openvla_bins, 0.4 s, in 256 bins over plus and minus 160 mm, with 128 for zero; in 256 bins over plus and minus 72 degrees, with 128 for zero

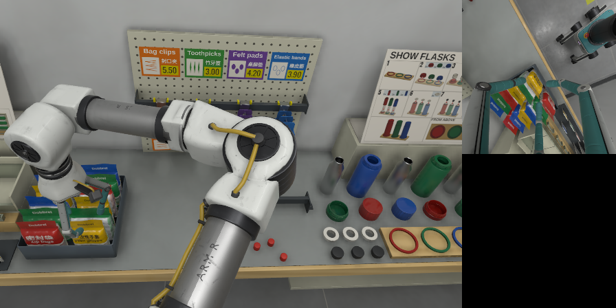R -336 147 792, -10 61 79, -83 39 -40, 56, tips 0 -39 200, 21 12 199, -35 20 199. Base. Camera 925, 9 -69 -72

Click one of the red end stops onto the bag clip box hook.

128 128 128 128 128 128 68 128 134 128 128 128 128 132 126 128 128 128 128
